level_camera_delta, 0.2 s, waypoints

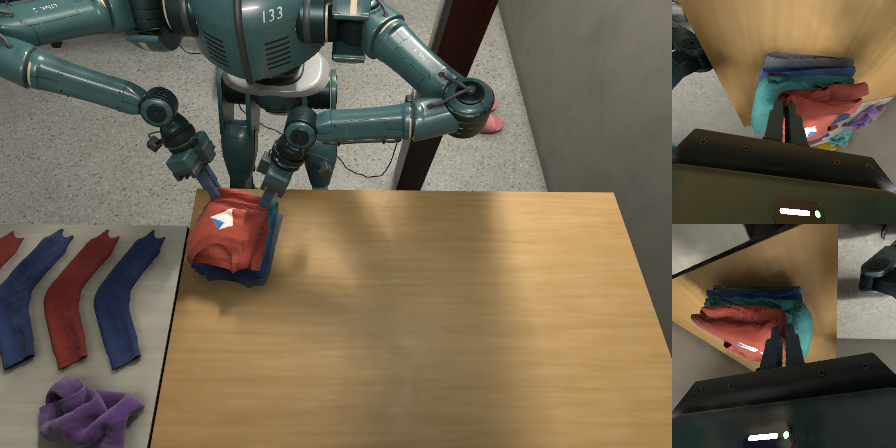R -258 767 450, 33 87 -37, 13 35 93, 6. L -144 768 427, -43 86 -27, -14 -36 -92, 5. Base. Camera 859, 1 90 43, 100 -2 0

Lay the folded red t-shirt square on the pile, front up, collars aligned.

R500500502501500500532 L500499502501500500515 B500500500
